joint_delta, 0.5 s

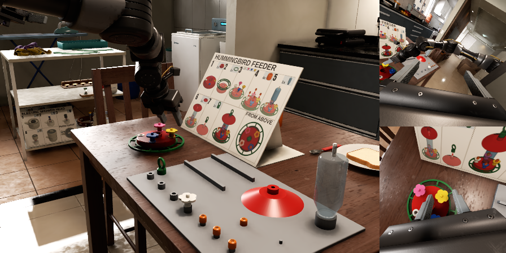R joints 79 18 -104 62 -39 -18 -64, 745 -153 89, 55 14 -82, 25 -97 0, 46. L joints 37 38 -13 129 -58 14 -82, 444 98 411, 11 -99 -7, -92 -13 36, 110. Torso joints 763. Base. Camera -30 -921 422, 71 63 -31, 67 -75 0

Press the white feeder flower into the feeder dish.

R507655512753427351663500 L501501501501500501502500 T499
